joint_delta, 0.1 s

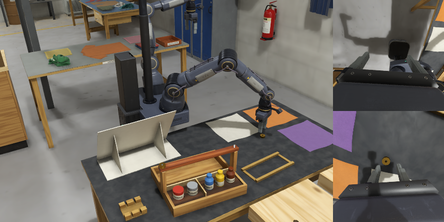R joints 34 46 3 80 -27 47 48, 483 -468 62, -1 0 -100, -89 -46 1, 46. L joints -8 7 3 73 -21 102 7, 408 272 482, 0 0 -100, 0 -100 0, 110. Torso joints 591. Base. Camera -620 -1711 1060, 33 81 -48, 92 -40 -4

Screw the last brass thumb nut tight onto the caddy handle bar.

R502526502482494489481500 B500500500
